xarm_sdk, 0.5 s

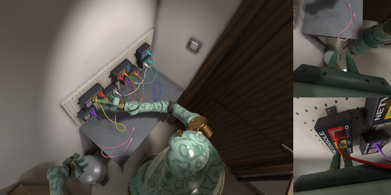R 612 -63 1129, 89 46 1, 0 1 -100, 12. L 467 245 993, -9 -49 -86, -98 18 0, 26. Base. Camera 198 195 2103, 19 -42 -89, -80 -58 11
right.set_servo_cartesian([612.0, -63.5, 1129.0, -89.7, 0.2, -62.3])
right.set_gripper_position(91)
left.set_servo_cartesian([466.9, 245.4, 992.5, 179.8, -30.1, -100.3])
left.set_gripper_position(199)
base.move(0.0, 0.0, 0.0)

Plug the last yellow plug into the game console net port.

right.set_servo_cartesian([625.0, -66.1, 1129.7, -89.6, 0.3, -57.1])
right.set_gripper_position(0)
left.set_servo_cartesian([467.9, 245.7, 992.0, 179.8, -30.2, -100.3])
base.move(0.2, 0.1, 0.0)
